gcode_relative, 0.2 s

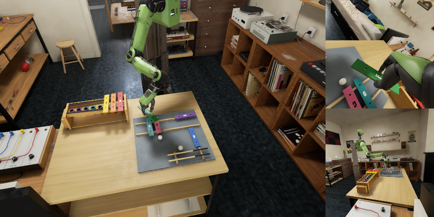R 428 -545 183, -3 -4 -100, -10 -99 4, 15, tips 15 27 124, 16 68 125, 6 45 63, -10 43 56. Base. Camera 1107 -1056 981, -54 50 -68, 70 71 -3

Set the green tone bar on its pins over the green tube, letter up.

G91 G1 X-0.6 Y-0.2 Z-0.2 A0.0 B0.0 C0.0 S0.2
M100 (thumb) -1.0 -2.8 1.1
M100 (index) -0.4 2.8 2.0
M100 (base) 0.0 0.0 -4.4
